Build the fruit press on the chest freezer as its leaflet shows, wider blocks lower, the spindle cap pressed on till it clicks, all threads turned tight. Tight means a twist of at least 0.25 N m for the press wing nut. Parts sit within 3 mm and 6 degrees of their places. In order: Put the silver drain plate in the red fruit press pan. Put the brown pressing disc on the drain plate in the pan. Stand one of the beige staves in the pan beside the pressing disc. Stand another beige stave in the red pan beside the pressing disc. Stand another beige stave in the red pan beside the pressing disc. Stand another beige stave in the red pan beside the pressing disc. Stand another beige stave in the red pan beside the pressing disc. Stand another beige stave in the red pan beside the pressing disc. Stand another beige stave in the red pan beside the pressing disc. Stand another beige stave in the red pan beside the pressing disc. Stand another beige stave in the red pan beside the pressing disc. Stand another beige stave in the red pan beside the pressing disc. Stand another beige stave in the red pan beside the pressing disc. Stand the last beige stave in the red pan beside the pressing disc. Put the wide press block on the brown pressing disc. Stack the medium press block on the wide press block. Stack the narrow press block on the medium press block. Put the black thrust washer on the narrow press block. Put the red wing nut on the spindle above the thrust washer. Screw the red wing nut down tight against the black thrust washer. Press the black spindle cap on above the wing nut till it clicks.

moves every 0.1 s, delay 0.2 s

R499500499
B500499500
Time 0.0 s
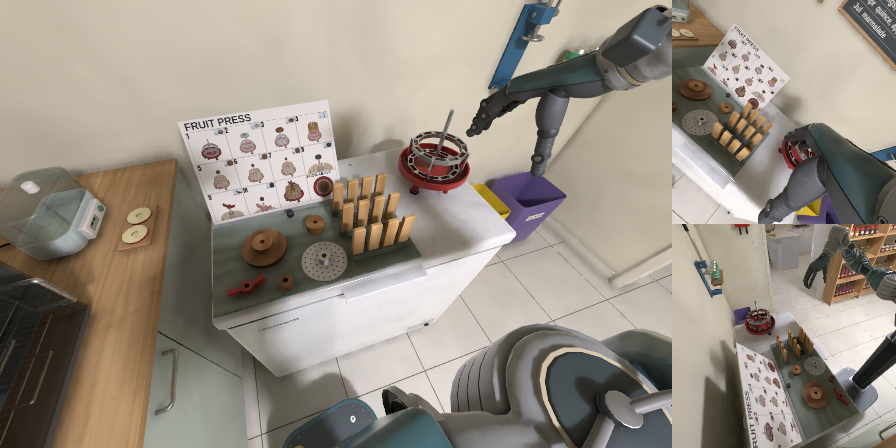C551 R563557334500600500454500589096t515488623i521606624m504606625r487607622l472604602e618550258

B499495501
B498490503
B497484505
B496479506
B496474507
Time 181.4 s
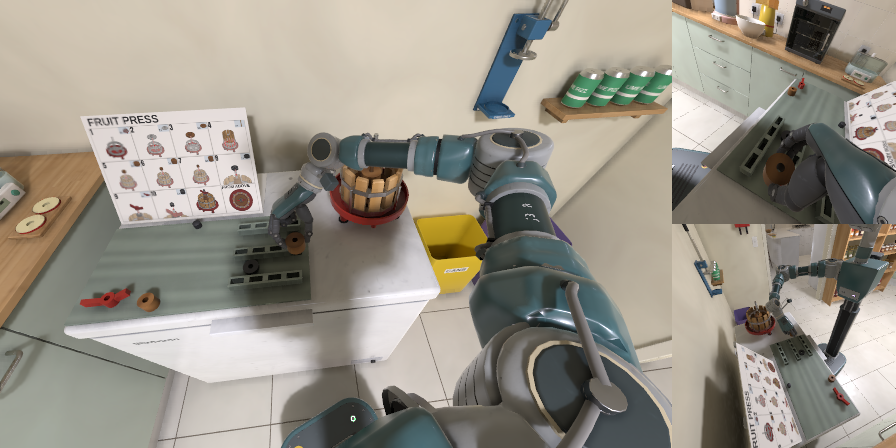C551 R475621340506594466402499480038t515518624i524571625m507571625r490542556l478542551e569561328

R537458536500513500500e521486490
R536457537500514500500e518488490
R536458537500515499500e513488492
R537459537500515499500e510486493
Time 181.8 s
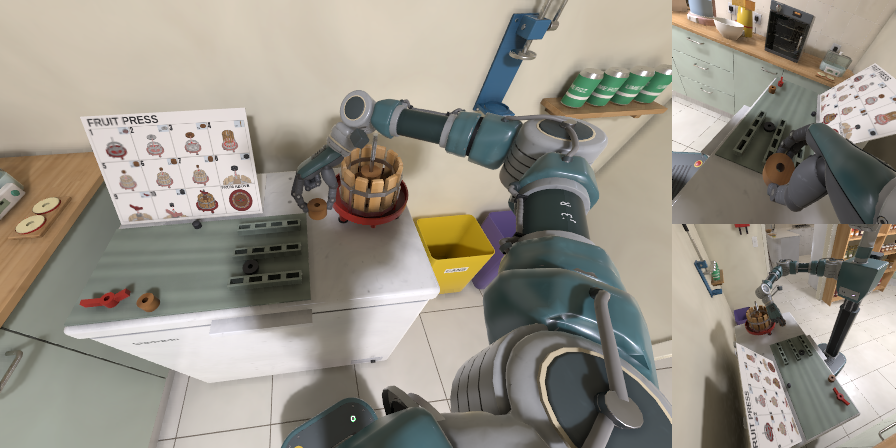C551 R490603357499594466400498497038t516518624i524571625m507571625r490542556l478542551e578554323

R537459536500514499500
R537459537500513500500
R537461537500512500500
R534467534501508499500
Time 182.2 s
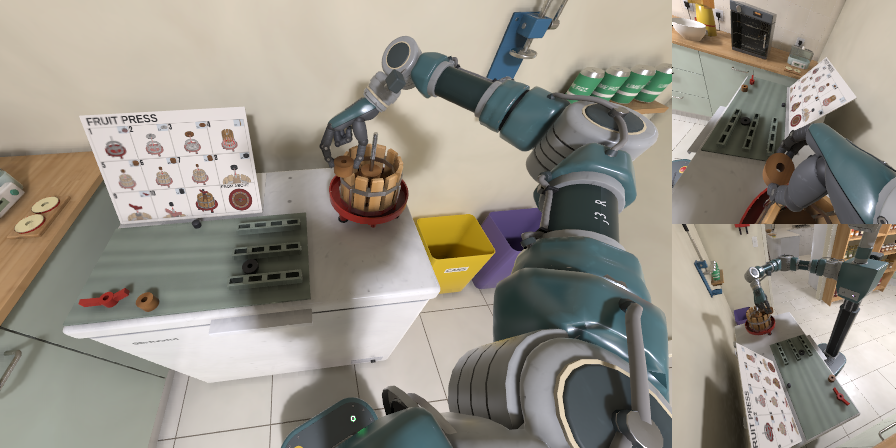C551 R506585373493594467402499519038t516518624i524571625m507571625r490542556l478542551e581548321

R529475529501504499500
R520489520
R510501510
R504504503500500499500
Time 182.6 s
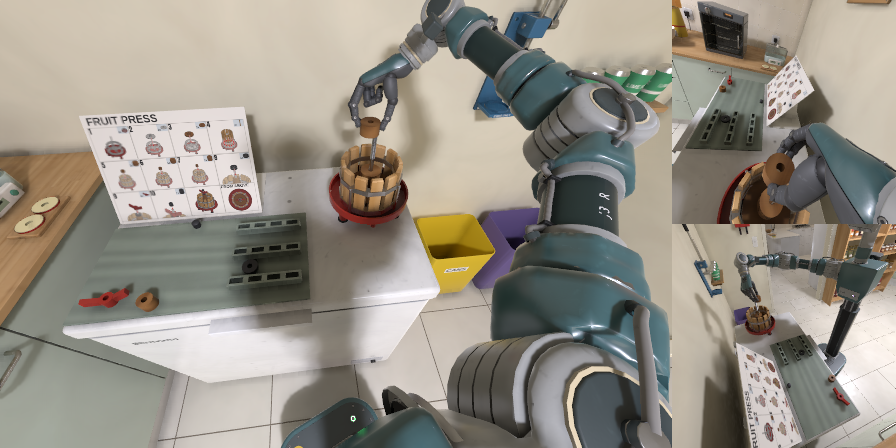C551 R520573388489594468404498529038t516518624i524571625m507571625r490542556l478542551e576545324

R500502499
hold
hold
hold
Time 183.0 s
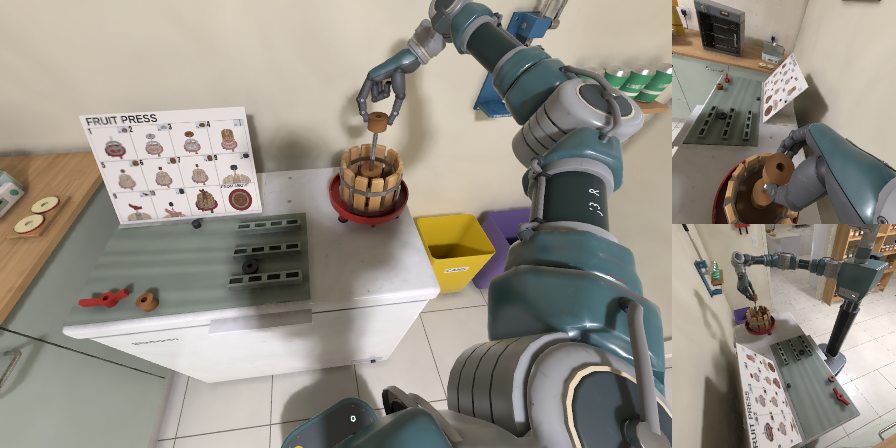C551 R521574390489594468404499529038t516518624i524571625m507571625r490542556l478542551e575545324

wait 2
R500501498
R499503497
R499505497
R499506498e501500500
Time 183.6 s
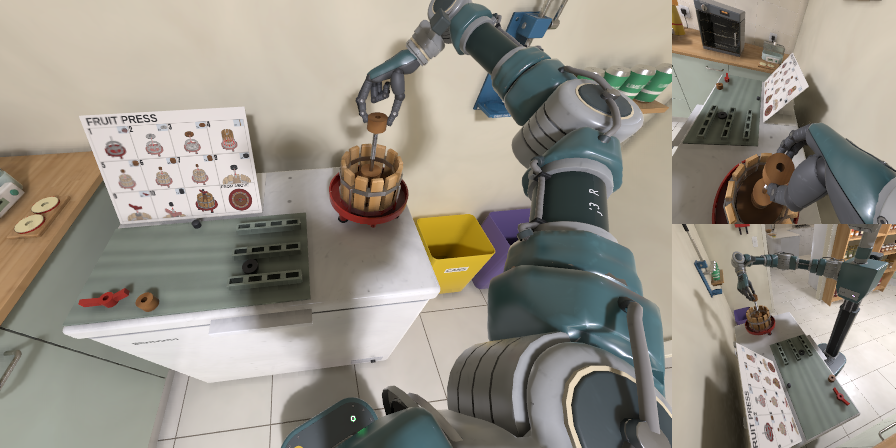C551 R522575390489594468404499529038t516518624i524571625m507571625r490542556l478542551e575545324

R500507498501500501500e502500499
R500509498
R500516498
R499523498
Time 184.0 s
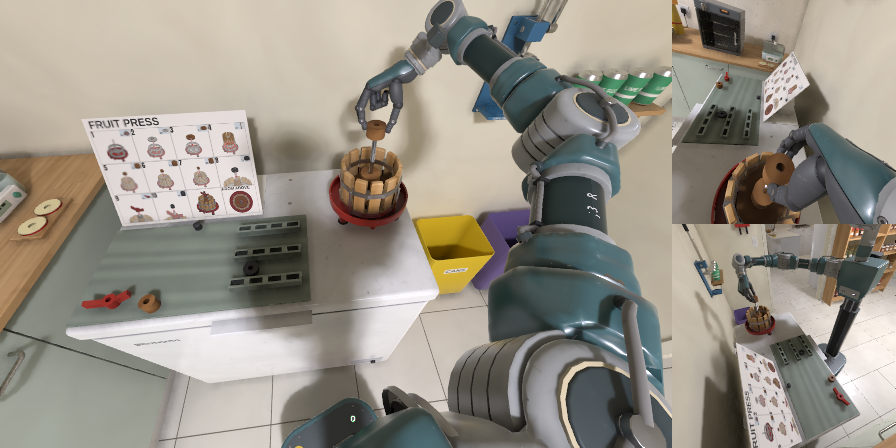C551 R521579390489594468404498529038t516518624i524571625m507571625r490542556l478542551e576547324

R499532498
R500536498
R500538498
R500536498
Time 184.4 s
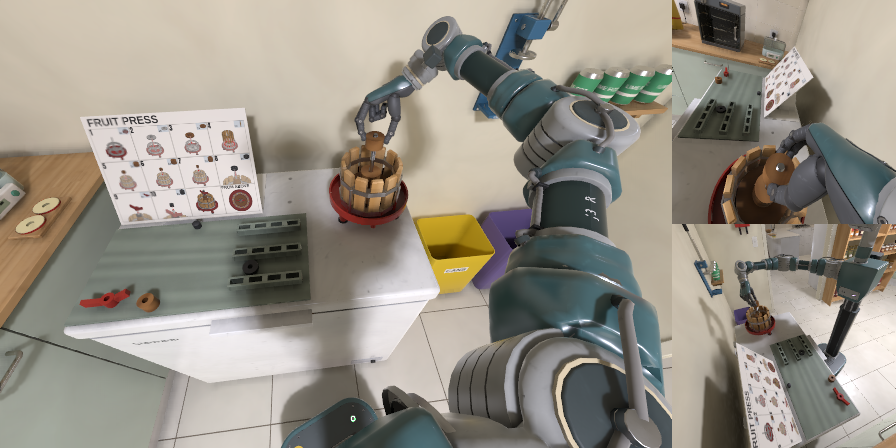C551 R521590390488594468404498529038t516518624i524571625m507571625r490542556l478542551e578552323

R499528498
R499518498
R499508498
hold
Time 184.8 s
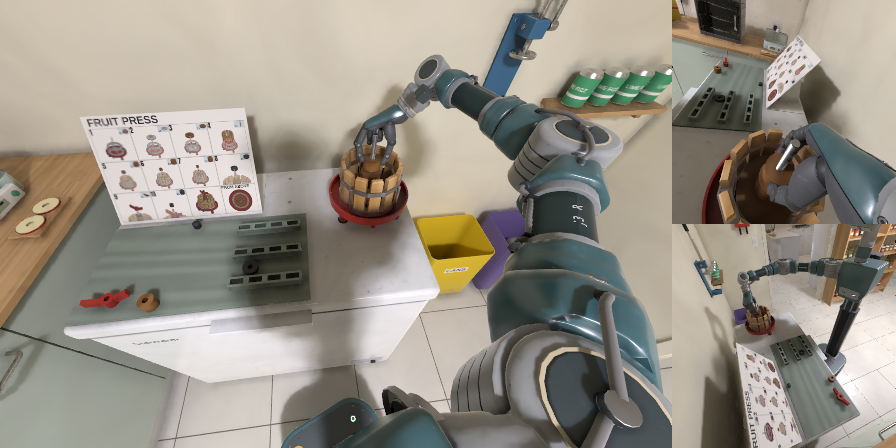C551 R521604390488594468405498530038t516518624i524571625m507571625r490542556l478542551e578557323

hold
Rt502517497i499491499m499492498r500501500
R500500498t500506499i499497499m500497499
Rt500499500i500501500m500501500r500499500
R499500498t500499500r500499500
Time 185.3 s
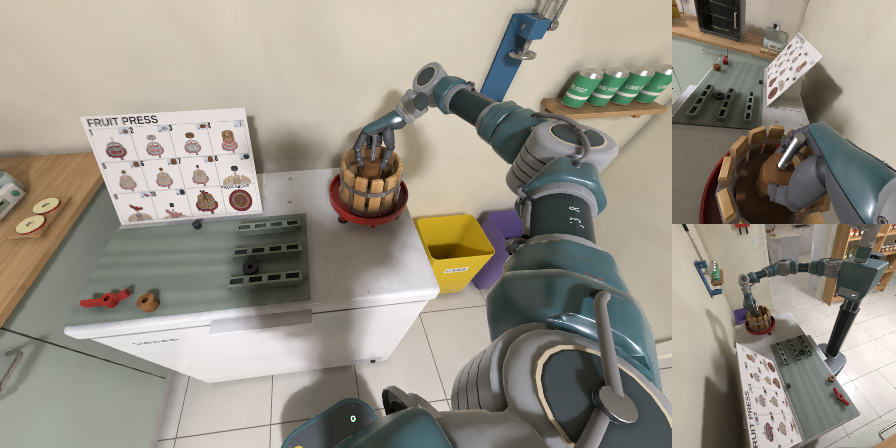C551 R521606390488594468405498530038t516518624i524572625m506571625r490542556l478542551e578557323

Rt500499500i500502500m500502500
Rt500498500i500502500m500502500
Rt500495500i500506500m500507500r500500501l500499501
Rt499491500i500510500m500511500r500498503
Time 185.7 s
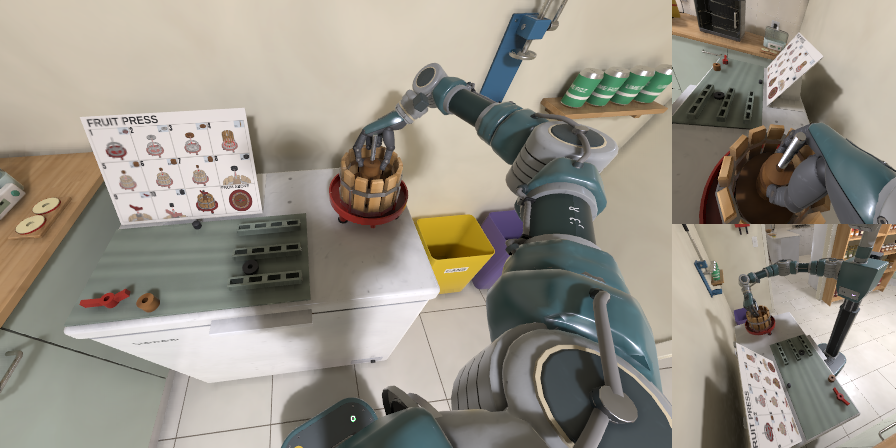C551 R521606390488594468405498530042t516516624i524574625m506573626r490542556l478542551e578557323

Rt499495500r500499506l501498505
Rr500499504l500499503
Rr500500503l501498504
Rr500500502l501498503
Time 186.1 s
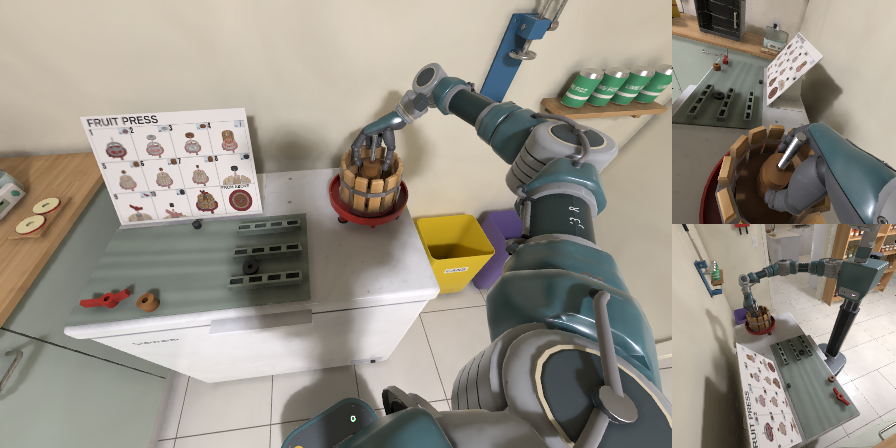C551 R521606390488594468405498530059t515509625i524583625m506583626r490540560l478540554e578557323

hold
Rr500500502l500500502
Rr500500502
Rr500500502
Rr500500502l500501501
R500497498t500502500i500499500m500499500
R500486498t500505500i499497500m500497499
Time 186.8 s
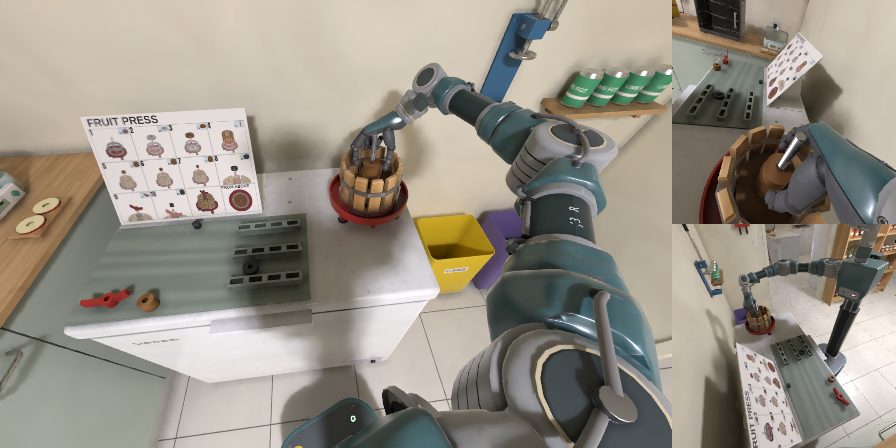C551 R521606390488594468405498530060t515509624i524584625m506584626r490540565l479539559e578557323

R498473497t500502500i499499500m500499500e500488501
R489461490500501500500e504483496
R478456481500503500500i500501500
R466462470501505500500t500499500
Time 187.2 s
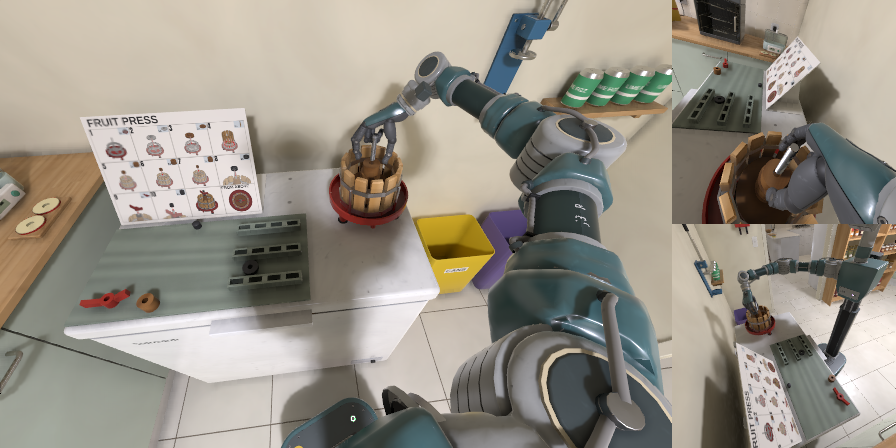C551 R519596388488594468405498530055t515512624i523582625m506583625r490540566l479539559e579553322

R455473463501507500500
R449484458501508500500e510493492
R447492457501509500500e506493495
R447499456501511500500e501495499
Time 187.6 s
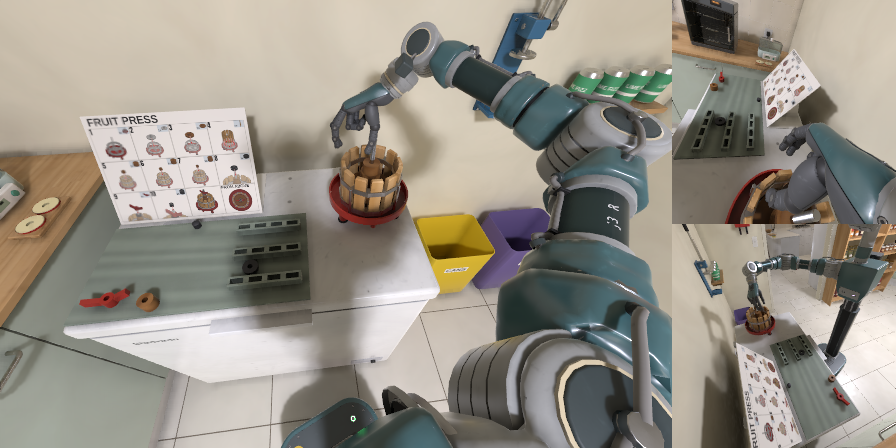C551 R502583374486595471408498539057t515511624i523583625m506583626r490540566l479539559e584548319

R447503456501512500500e497495502
R447507456500512500500e491494506
R447510456500512500500e482491511
R448513457501512500500
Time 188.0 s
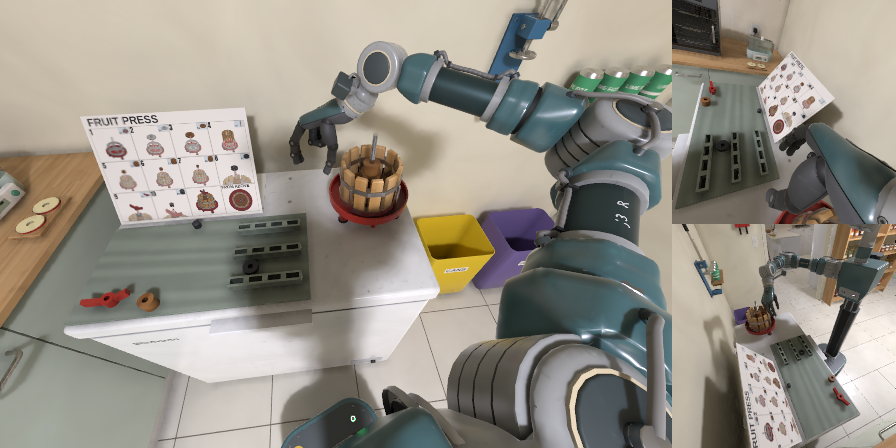C551 R480585356483595475416499554057t515511624i523583625m506583626r490540566l479539559e583546320

R449515457501512500500
R449518458501512499500
R449522458501512499500
R450525459501512500500e445501520
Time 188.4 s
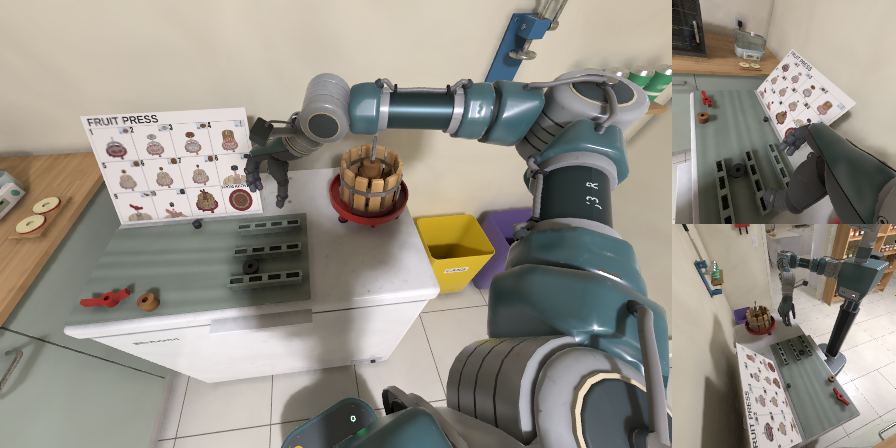C551 R458592338480596479426500567057t515511624i523583625m506583626r490540566l479539559e569542327

R452528460500511500500e440505517
R454532462500509500500e437513513
R457536464501508500500e436519508
R462541469501506500500e442525503
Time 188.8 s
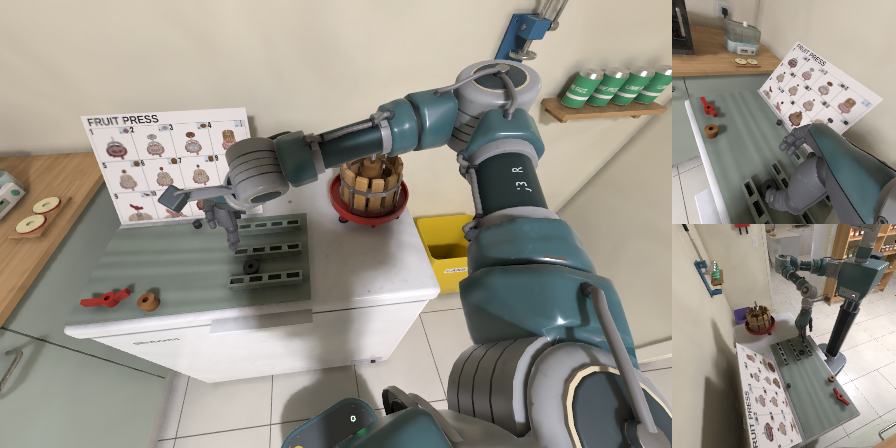C551 R438604322478596483437500578057t515511624i523583625m506583626r490540566l479539559e543544335

R470544475500504500500e454531500
R482539484500502500500
R492527492
R498514497
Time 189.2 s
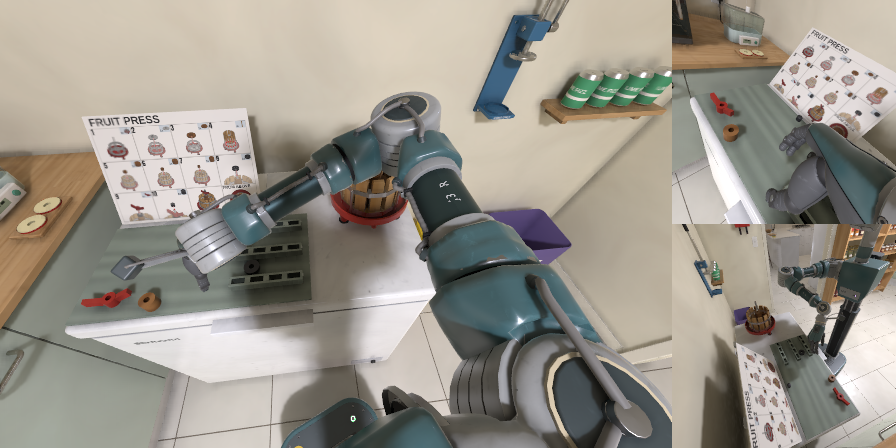C551 R425622311478596484443500582057t515511624i523583625m506583626r490540566l479539559e524556335

hold
hold
hold
B501504500
